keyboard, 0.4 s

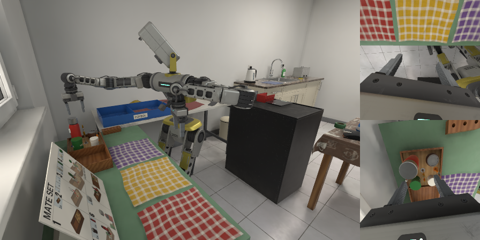R -662 336 1063, 1 100 1, 77 -1 63, 69. L -7 350 789, 2 100 1, -32 0 95, 88. Base. Camera 592, 0 35 94, 100 1 0

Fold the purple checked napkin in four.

R> d72 f10 w4 q15 l2 x10 L> a49 f41 w36 i1 q4 l2 x16
